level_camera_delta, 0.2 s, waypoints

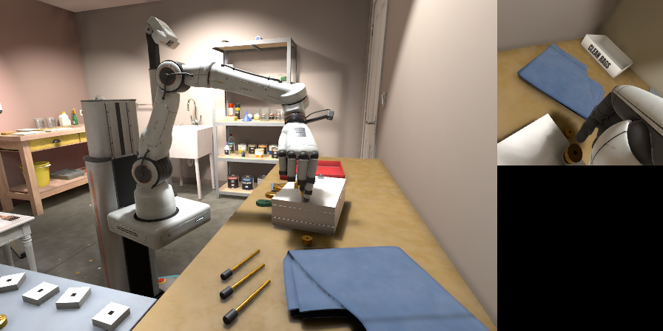R 159 264 763, 1 100 0, -5 0 -100, 25, tips 21 34 176, 21 100 178, 9 62 105, -14 58 94, -31 55 85. Base. Camera 385, 0 24 97, 100 2 0

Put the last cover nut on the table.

R500502501500537501500t500499500i500500500m500500500r500500500l500500500 B500500500
